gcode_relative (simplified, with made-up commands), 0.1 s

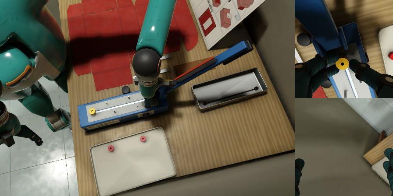R 391 -91 285, 20 -43 -88, -27 84 -48, 126, tips 0 -75 146, 12 74 147, -12 74 147. L 406 313 97, 1 0 -100, 73 -68 1, 14, tips 0 16 145, 12 -15 146, -12 -15 146. Base. Camera 643 172 829, -30 17 -94, 58 81 -5

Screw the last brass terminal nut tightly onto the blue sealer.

T2 G91 G1 X0.0 Y0.0 Z0.0 A0.0 B0.0 C11.1 S18.3
